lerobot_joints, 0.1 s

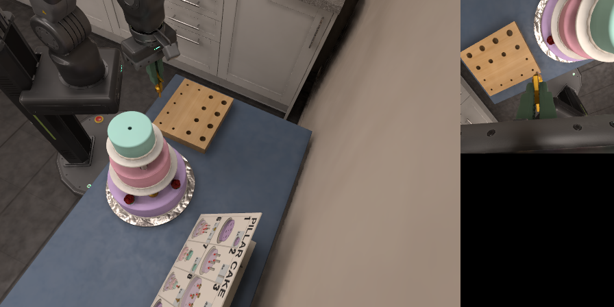R joints 32 12 92 0 75 18, 348 -258 340, 0 0 -100, -77 -63 0, 5. Torso joints 432. Base. Camera 427 -753 869, 14 46 -88, 99 -9 11
{"j1.pos": 32.3, "j2.pos": 12.5, "j3.pos": 92.1, "j4.pos": 0.1, "j5.pos": 75.2, "j6.pos": 18.5, "grip.pos": 5, "t1.pos": 431.6, "forward.pos": 0.0, "left.pos": 0.0, "turn_left.pos": 0.0}

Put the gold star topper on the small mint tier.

{"j1.pos": 36.8, "j2.pos": 12.6, "j3.pos": 86.2, "j4.pos": 0.1, "j5.pos": 81.1, "j6.pos": 28.0, "grip.pos": 0, "t1.pos": 431.6, "forward.pos": 0.1, "left.pos": 0.2, "turn_left.pos": 0.0}
